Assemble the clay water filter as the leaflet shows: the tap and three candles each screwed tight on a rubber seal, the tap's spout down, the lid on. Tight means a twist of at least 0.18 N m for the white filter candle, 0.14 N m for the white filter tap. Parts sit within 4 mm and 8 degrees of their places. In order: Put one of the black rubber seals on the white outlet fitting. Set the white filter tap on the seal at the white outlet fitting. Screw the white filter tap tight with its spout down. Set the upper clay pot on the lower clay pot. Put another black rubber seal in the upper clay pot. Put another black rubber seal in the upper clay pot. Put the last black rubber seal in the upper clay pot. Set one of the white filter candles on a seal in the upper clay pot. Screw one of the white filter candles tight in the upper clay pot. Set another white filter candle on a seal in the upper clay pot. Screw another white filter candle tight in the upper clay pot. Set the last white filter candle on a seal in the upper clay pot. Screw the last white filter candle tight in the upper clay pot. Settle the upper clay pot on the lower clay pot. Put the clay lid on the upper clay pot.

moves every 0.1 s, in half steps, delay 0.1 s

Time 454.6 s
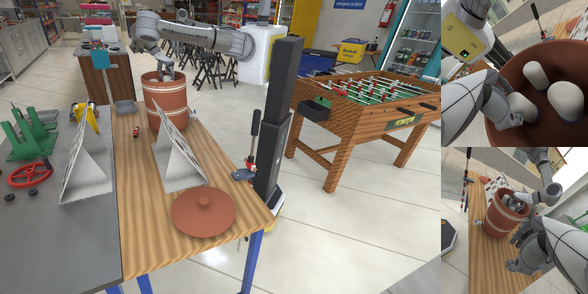C533 R433571660500600500469500405036t514525634i525577636m506577636r489543571e516543706 L425596586501600502406500534027t514478634i517418635m507451568r489454560e426521520

L501498497497600503500t501473493
L499498498497600503500t501473493i502524494e500478553
L499498498499600503500t501473493e507456549
L499498498498600501500t501473493
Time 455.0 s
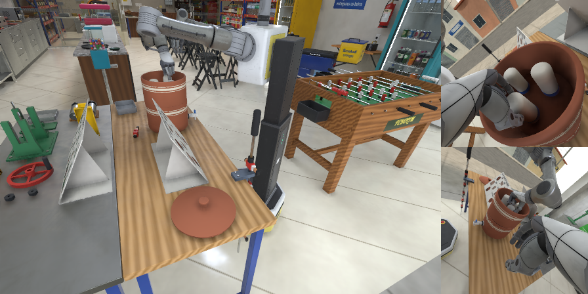C533 R433571660500600500469500405036t514525634i525577636m506577636r489543571e516543706 L425596586501600501455499589028t514479634i516418635m507451568r489454560e425517532

L499498498498600501500t501473493e508466521
L499498498499600503500t501473493
L500498500501600502500t501473493
L500498500501598502500t501473493
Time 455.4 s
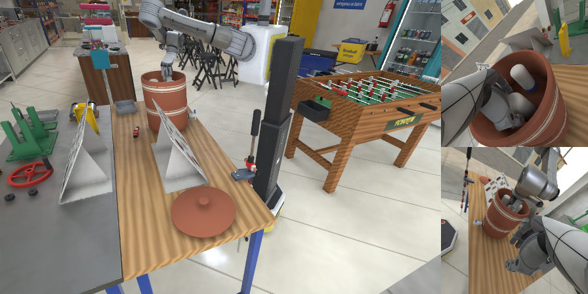C533 R433571660500600500470500405036t514525634i525577636m506577636r489543571e516543706 L425596586501600500529500596028t514479634i515418635m507451568r489454560e427509535

L500498500501598502500t501473493e513472459
L500498500500600500500t500473493
L502498499500600500500t500473493e515496424
L502498499503600501500t500473493
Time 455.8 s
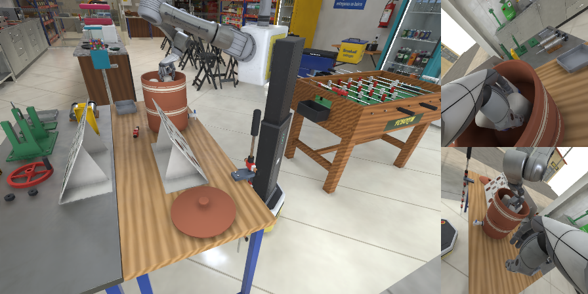C533 R433571660500600500470500405036t514525634i525577636m506577636r489543571e516543705 L425596585501600499587500549028t514479634i515418635m507451568r489454560e430503526

L502498499503600501500t500472493
L503498501503600501500t500473493
L503498501502600499500t500473493e543504397
L504498501502600499500t500473493
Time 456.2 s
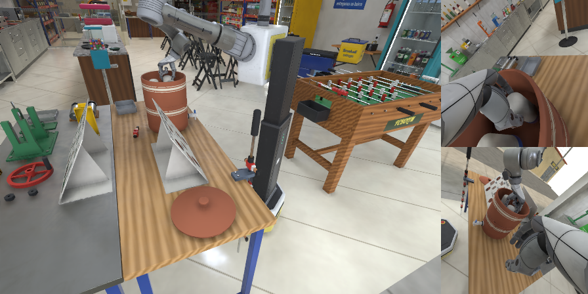C533 R433571660500600500470500405036t514525634i525577636m506577636r489543571e516543705 L425596585500600499597500476028t514479634i516418635m507451568r489454560e436504504

L504498501504588499500t500472493
L504498501504568499500t500473493
L503496501504542499500t500473493i504525494
L503496501504518499500t500473493
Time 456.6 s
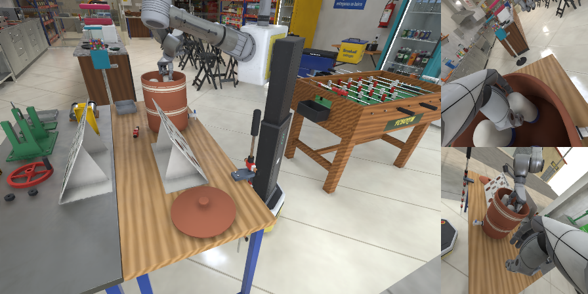C533 R432571660500600500469500405036t514525634i525577636m506577636r489543571e516543706 L425596585499600498563499422027t514478634i516418635m507451568r489454560e444505489

Lt500473493
Lt500473493
Lt500473493
Lt500473493
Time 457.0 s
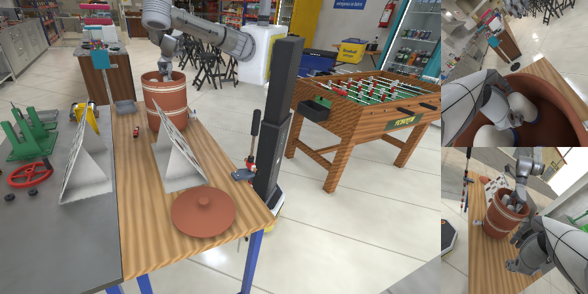C533 R433571660500600500469500405036t514525634i525577636m506577636r489543571e516543706 L425596585499600499556500417027t514478634i517418635m507451568r489454560e445506487

Lt500480495i502519496
Lt500493499i501506499
Lt500501500i500499500
hold
Li500499500
Lt500501500
Lt500502500i500497500
Lt499507500i500495500m500501504r500501503
Lt499506500i499496500m500501506r500502506
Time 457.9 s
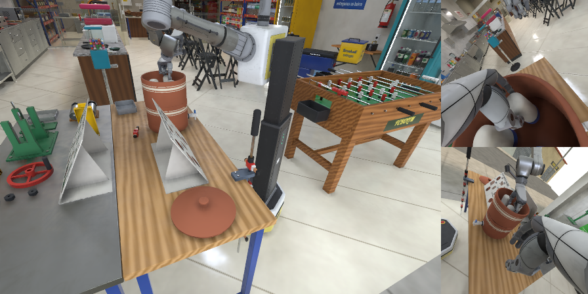C533 R433571660500600500469500405036t514525634i525577636m506577636r489543571e516543706 L425596585500600500556500417032t513482634i517415635m507451568r489454560e445506487

Lt499503500m500500506r500503507
Li499501500m500500507r500502507
Lm500500506r500500505
Lm500501505r500500504
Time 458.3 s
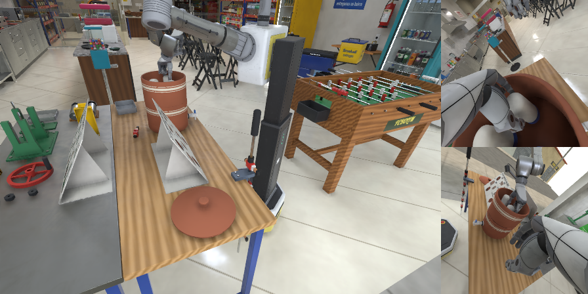C533 R433571660500600500469500405036t514525634i525577636m506577636r489543571e516543706 L425596585500600500556500417038t512487634i516411635m507452575r489457567e445506487

hold
hold
L504498501500496500500
L504500501500486500500
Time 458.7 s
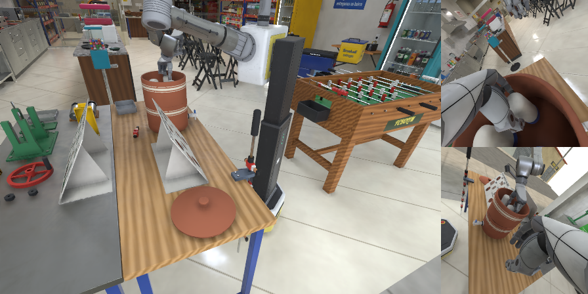C533 R433571660500600500469500405036t514525634i525577636m506577636r489543571e516543706 L425596585500600500556500417037t513486634i516412635m507453580r489457571e445506487

L504500501499454498500m500500501
L503498503499422498500
L502496506499404503500
L502496506497396503500e446496609
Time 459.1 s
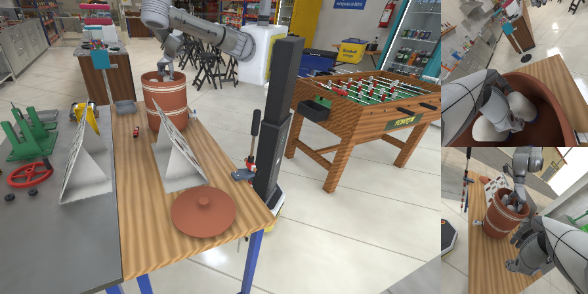C533 R433571660500600500469500405036t514525634i525577636m506577636r489543571e516543706 L425596585502600500580499440037t513486634i516412635m507453580r489457571e442505492

L501498504499392503500
L501498502497392503500e456500625
L503498501496392501500
L504498501496392501500
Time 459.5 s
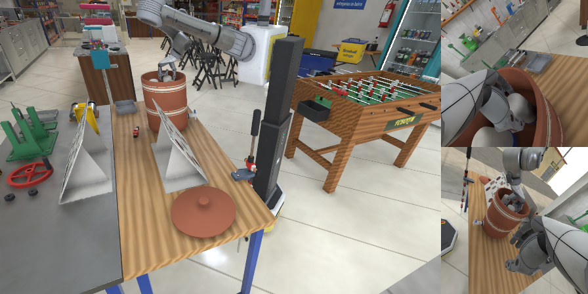C533 R433571660500600500469500405036t514525634i525577636m506577636r489543571e516543705 L425596586501600501599499515037t513486634i516412635m507453580r489457571e432505514

L504498499496392499500e478522587
L502498499497394499500
L503500501497394499500e488522554
L504500499497392499500e495508544
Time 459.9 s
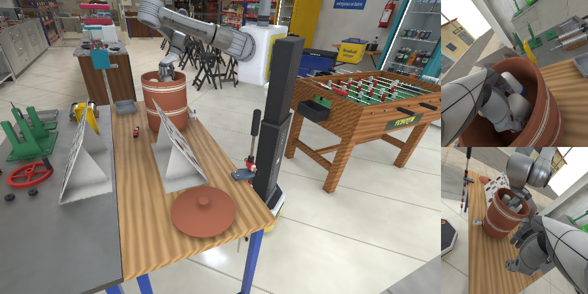C533 R433571660500600500470500405036t514525634i525577636m506577636r489543571e516543706 L425596585500600501557499582037t513486634i516412635m507453580r489457571e427509531

L502498499497392499500e498502529
L502498499500392500500
L502498499500394500500
L501498497502394499500
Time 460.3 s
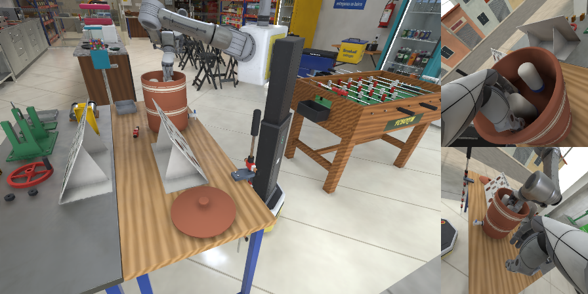C533 R433571660500600500469500405036t514525634i525577636m506577636r489543571e516543706 L425596585500600500480500598037t513486634i516412635m507453580r489457571e426511536

L501498497502392499500e497524463
L501500497501396497500
L502498499501414497500
L504498499502436499500
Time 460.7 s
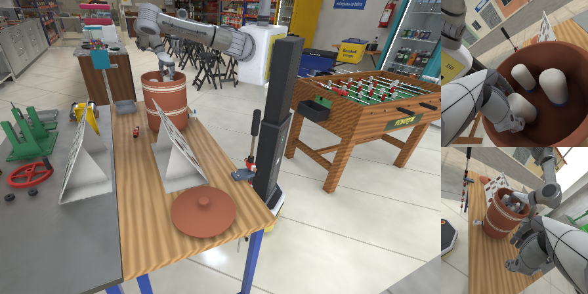C533 R433571660500600500469500405036t514525634i525577636m506577636r489543571e516543706 L425596585500600499416500555037t513486634i516412635m507453580r489457571e426516527

L504498501502466499500
L503498501502488499500
hold
hold
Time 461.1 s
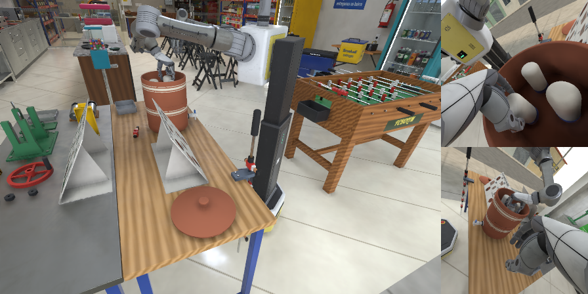C533 R433571660500600500469500405036t514525634i525577636m506577636r489543571e516543706 L425596585500600500404500527037t513486634i516412635m507453580r489457571e427517521

hold
hold
Lt500499500i500504500
Lt500497500i500505500
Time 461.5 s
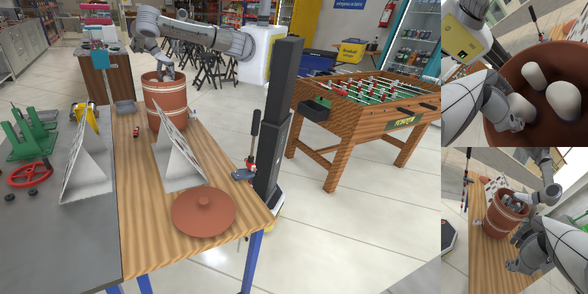C533 R433571660500600500469500405036t514525634i525577636m506577636r489543571e516543706 L425596585500600500404500527037t513486634i516412635m507453580r489457571e427517521

Li500505500
Li500505500
Lt500498500i501500500
Lt500498500
Lt500497500i500499500
Lt501496500
Lt501496500
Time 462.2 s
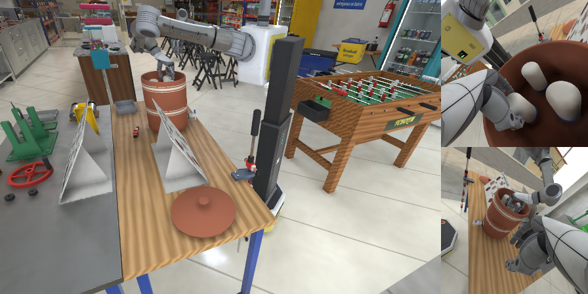C533 R433571660500600500469500405036t514525634i525577636m506577636r489543571e516543706 L425596585500600500404500527030t513480634i516415636m507453580r489457571e427517521

Lt501496500
Li501505499
Lt501487498i502515498m500500497r500499498
Lt502477494i503524495r500500497
Lt502475494i502525495m500500496r500500497
Lt502474493i502526494m500500497r500500497
L504496501t502474493m500500497r500500497
L504496501501500502500t502474493m500500497r500500497
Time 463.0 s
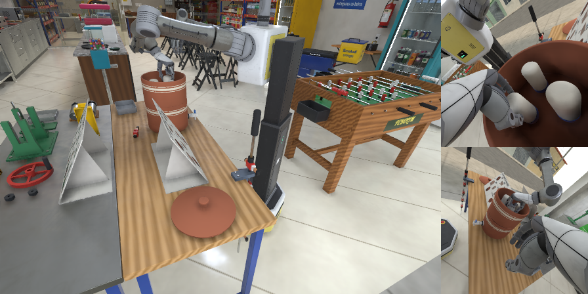C533 R433571660500600500469500405036t514525634i525577636m506577636r489543571e516543706 L425596585501600500404500527027t514478634i516418635m507453576r489457568e427517521

Lt502474493m500500497r500500497
Lt502474493m500500497r500499497
Lt502474493m500500497r500499497
L504496501500516500500t502474493m500500497
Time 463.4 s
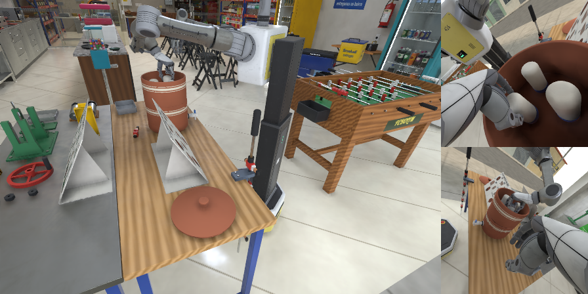C533 R433571660500600500469500405036t514525634i525577636m506577636r489543571e516543706 L425596585500600500404500527027t514478634i516418635m507453573r489456564e427517521

L504498501500542500500t502474493m500500497r500499498
L505498502498566501500t502474493m500499498
L505496502499586503500t502474493m500499498r500499499
L505498502501598502500t502474493m500499499r500498499
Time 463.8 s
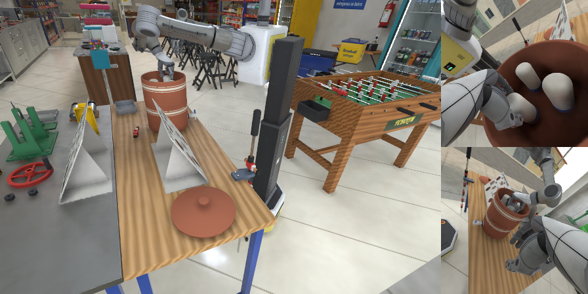C533 R433571660500600500469500405036t514525634i525577636m506577636r489543571e516543706 L425596585500600501415500553027t514479634i515418635m507453569r489455561e426517526

L505498502500600500500t502473493m500499499
L504496501498600501500t502474493
L504496501499600503500t502474493e505474532
L506498500499600503500t502474493
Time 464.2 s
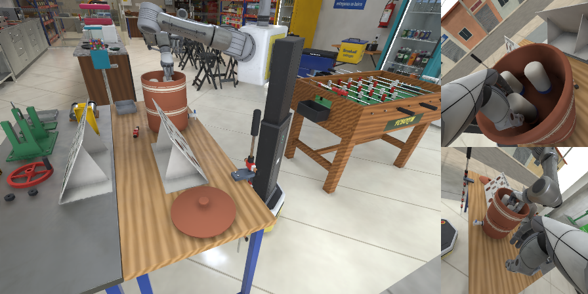C533 R433571660500600500470500405036t514525634i525577636m506577636r489543571e516543706 L425596585501600501474499596028t514479634i516418635m507451568r489453560e426514534

L506498500499600503500t502473493
L504496501500600500500t502473493
L506496498500600500500t502473493e510474475
L506496498501590502500t502474493
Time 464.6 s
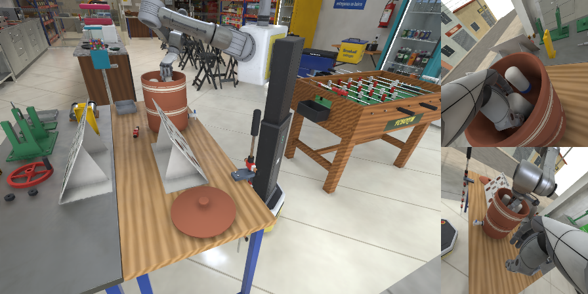C533 R433571660500600500470500405036t514525634i525577636m506577636r489543571e516543706 L425596586501600500547500588028t514479634i516418635m507451568r489453560e427508534

L506496498501576502500t502474493
L504496499500562500500t501474493
L503496497500552500500t502474493
L503496497500546500500t501474493
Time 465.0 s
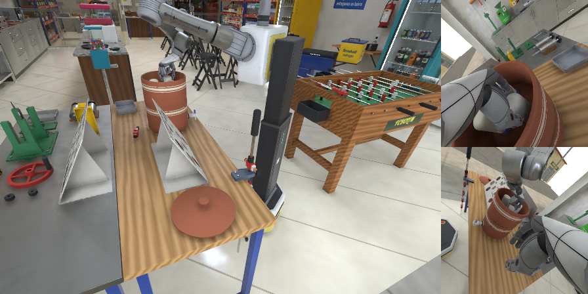C533 R433571660500600500469500405036t514525634i525577636m506577636r489543571e516543706 L425596586500600500588500548028t514479634i515418635m507451568r489453560e430504526

L503496497500544500500t501473493e512492462
L503496497502540499500t501473493
L503496497502532499500t501474493
L502496495500520500500t501474493
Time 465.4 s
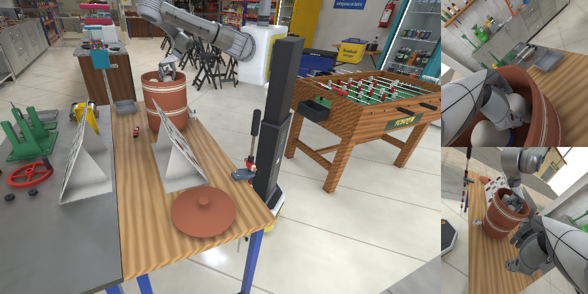C533 R433571660500600500469500405036t514525634i525577636m506577636r489543571e516543706 L425596586500600500598500518028t514479634i515418635m507451568r489453560e432502518

L504496492500510500500t501474493
Lt501474493
Lt501474493
Lt500474493
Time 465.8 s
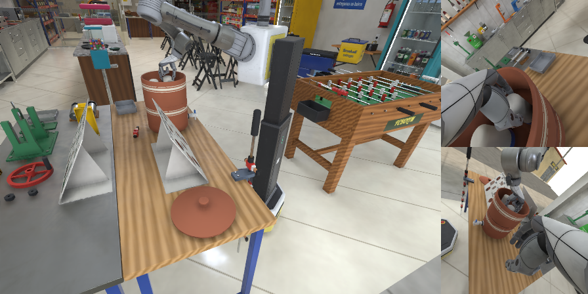C533 R433571661500600500469500405036t514525634i525577636m506577636r489543571e516543706 L425596587500600500599500511028t514479634i515418635m507451568r489453560e432502516

Lt500474493
L503498497t500474493
L504498499t500474493
L504498501t500474493
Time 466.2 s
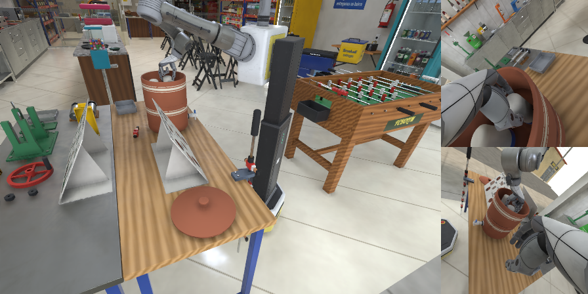C533 R433571660500600500469500405036t514525634i525577636m506577636r489543571e516543706 L425596586500600500599500510028t514479634i515418635m507451568r489453560e433502516

L505498502t500474493i505526494
L506496504t500474493
L507496506t500474493
L505498509t499474494
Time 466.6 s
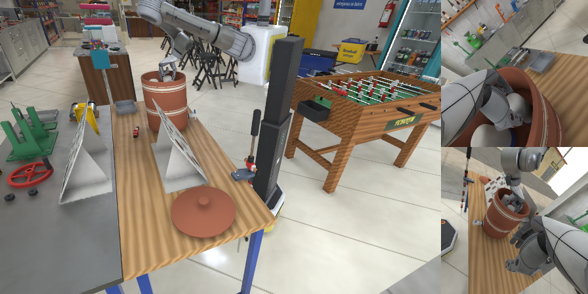C533 R432571660500600500470500405036t514525634i525577636m506577636r489543571e516543705 L426596586500600500599500510027t514478634i516418635m507451568r489453560e432502517

L506498511t499475494
L507496512t499475494
L507498512t499475494
Lt499475494
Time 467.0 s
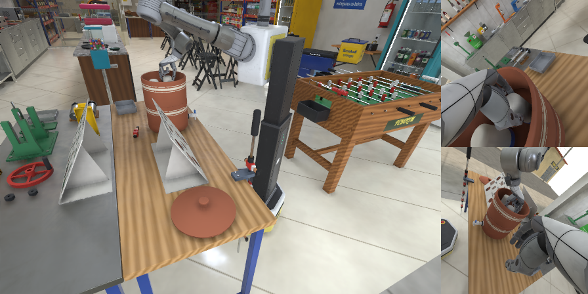C533 R432571660500600500470500405036t514525634i525577636m506577636r489543571e516543705 L426596587500600499599500511027t514477634i516417635m507451568r489453560e432502518

Lt499475494
Lt499475493
Lt499475493
Lt499475493
Lt499476493
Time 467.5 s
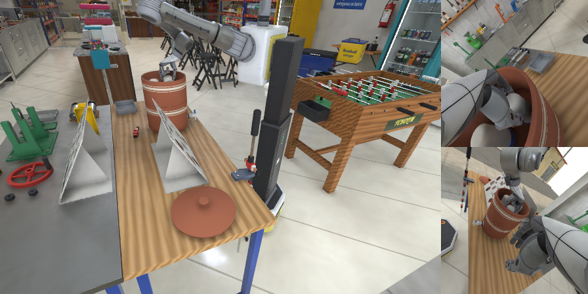C533 R433571660500600500469500405036t514525634i525577636m506577636r489543571e516543706 L426596588500600499599500510027t514477634i516417635m507451568r489453560e432502518

Lt499476493
Lt498476493
Lt498475494
L505496502t498475494
L504496501t498475494
L504498499t498475493
L503498497t498475493
Lt498475493
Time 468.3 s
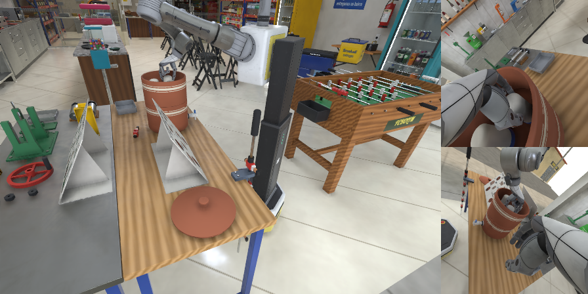C533 R433571660500600500469500405036t514525634i525577636m506577636r489543571e516543706 L426596587500600500599500510027t514478634i516417635m507451568r489453560e432502518

Lt498475493
Lt498475493
Lt498475493
Lt498475493
L502498499t498475493
L498498501t498475494
L496498501t498475494
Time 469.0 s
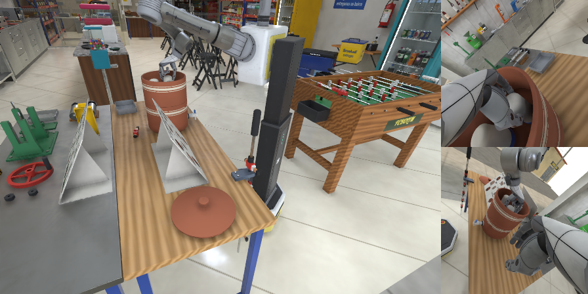C533 R433571660500600500469500405036t514525634i525577636m506577636r489543571e516543706 L426596587500600500599500510027t514478634i517418635m507451568r489453560e432502517

L496498501t499474494
L494498502t499474493i503525494
L494498502t499473493
L494498502t499472493i503523494
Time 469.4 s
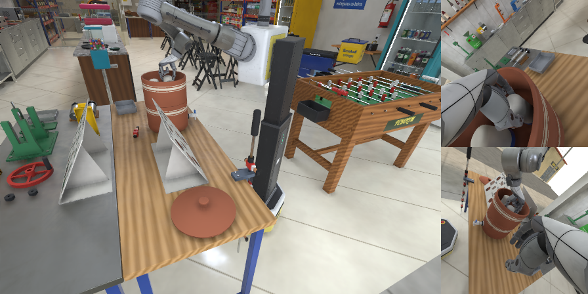C533 R433571660500600500470500405036t514525634i525577636m506577636r489543571e516543705 L425596587501600500599499510029t513480634i516420635m507451568r489453560e432503517

Lt499472493
Lt499471493
Lt499471493
Lt499471493i503521495
Lt499471493
Lt499471493
Lt499471493
L496498501t499471493
L494498502t500471493
L492498503t500471493
Lt500471493
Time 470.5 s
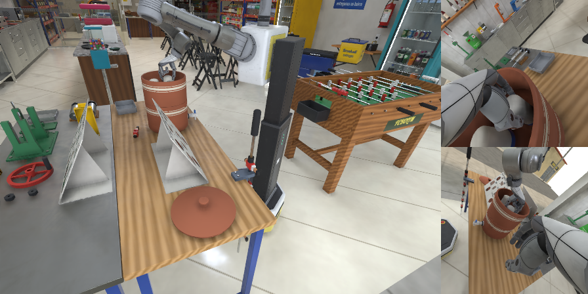C533 R433571660500600500469500405036t514525634i525577636m506577636r489543571e516543705 L425596587501600500599499510029t513482634i516421635m507451568r489453560e432503517

L494498502t500471493
Lt500471493
Lt500470493
Lt500470493
Lt500470493
Lt500470493
Lt500470493
Lt500470493
Lt500470493i503520495
L496498501t500470493
L494498502t500470493
Lt500470493
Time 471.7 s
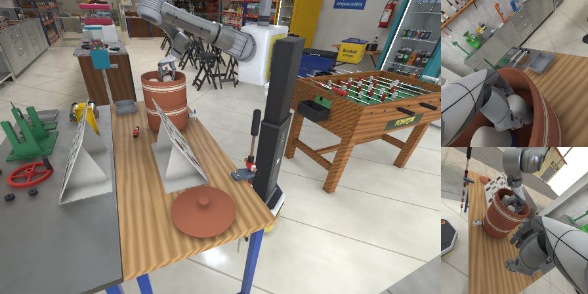C533 R433571660500600500469500405036t514525634i525577636m506577636r489543571e516543705 L424596588501600500599499510029t513482634i516422635m507451568r489453560e432503517

Lt501470493
L498498501t501470493
L502498499t501470493
L504498501t501470493
L508498499t501471493
L508498499t501471493
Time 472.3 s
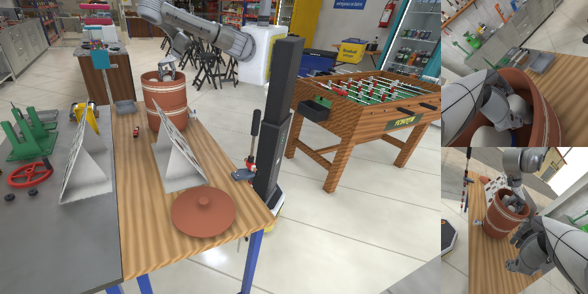C533 R433571660500600500469500405036t514525634i525577636m506577636r489543571e516543705 L424596588501600500599499510029t513481634i516421635m507451568r489453560e432503517

Lt501471493i503523495
Lt500472493i503524494
Lt500473493
L504498499t500473493
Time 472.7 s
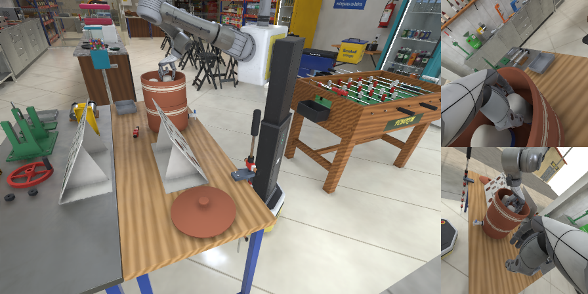C533 R433571660500600500469500405036t514525634i525577636m506577636r489543571e516543706 L425596588500600500600500510028t514479634i517418635m507451568r489453560e432503517

Lt500486497i502513498
L504498499500502500500t500501500i500501500
Li500499500
Lt500501500
Li500499500
L503498501t500501500
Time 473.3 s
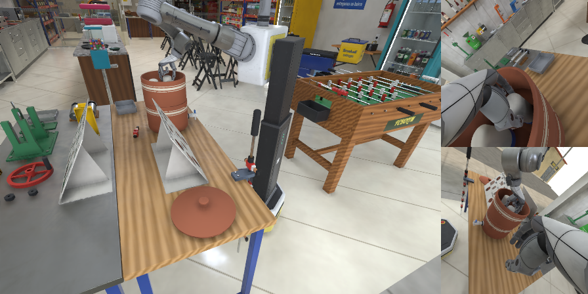C533 R433571660500600500469500405036t514525634i525577636m506577636r489543571e516543706 L425596587500600500600500509031t513481634i517416635m507451568r489453560e432503516

Lt499505500i500496500m500500501
Lt499508500i500495500m500501506r500502505
Lt499505500i500496500
Li500499500m500500506r500501506
Lt500499500i500501500m500500506r500501506
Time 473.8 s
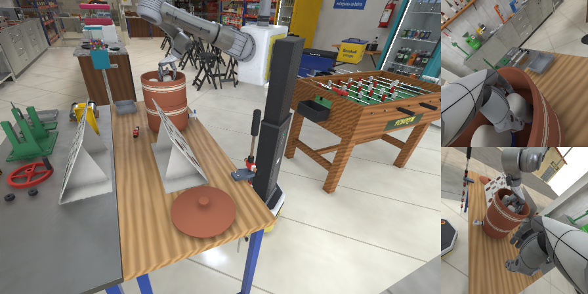C533 R433571660500600500469500405036t514525634i525577636m506577636r489543571e516543705 L425596587500600500600500509039t512487634i516411635m507452572r489455564e432503516

Lm500501506r500501505
Lr500502504
Lr500501502
L504492501
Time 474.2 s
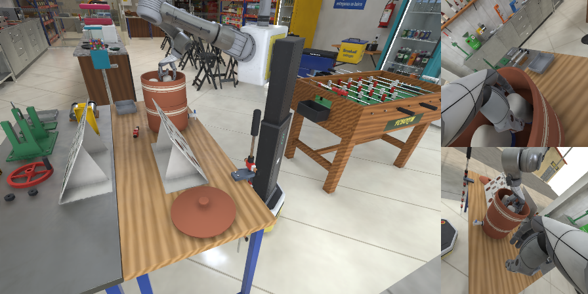C533 R433571660500600500469500405036t514525634i525577636m506577636r489543571e516543705 L425596587500600500600500509037t513486634i516412635m507453579r489456570e432503516

L504484501m500500501
L504470499
L502452495500496500500e513474484
L501438485500488500500
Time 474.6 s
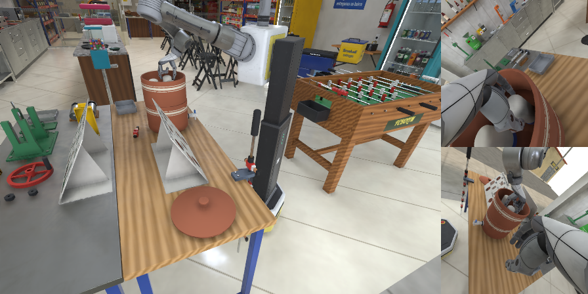C533 R433571660500600500470500405036t514525634i525577636m506577636r489543571e516543705 L425593587500600500600500509037t513486634i516412635m507453580r489457571e433501515

L498430471500476500500
L495440453500462500500
L492460437500446500500
L490478427497436499500
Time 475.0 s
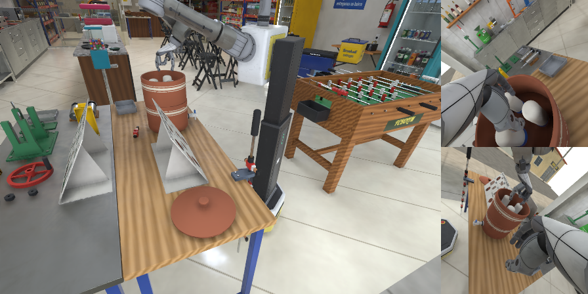C533 R433571660500600500469500405036t514525634i525577636m506577636r489543571e516543706 L424579581500600501596500526037t513486634i516412635m507453580r489457571e438496508

L489490423497430499500e505504483
L490496421497426499500e506504481
L491496418498426501500e506508476
L491496418498428501500
